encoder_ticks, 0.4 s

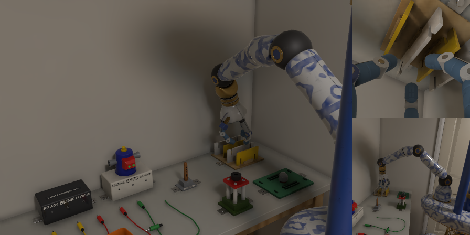R joints -26 44 -7 76 -15 61 4, 610 135 84, 12 -28 -95, 91 41 -1, 40, tips 0 -28 146, 24 14 147, -24 14 146. Torso joints 472. Camera -577 492 639, 93 -11 -36, -13 -99 -4
1755,2547,1970,2909,1879,2739,2091,40,0,-28,146,24,14,147,-24,14,146,472

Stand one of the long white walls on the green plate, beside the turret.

1755,2561,1969,2917,1877,2716,2098,32,0,-24,146,20,11,147,-22,13,146,472
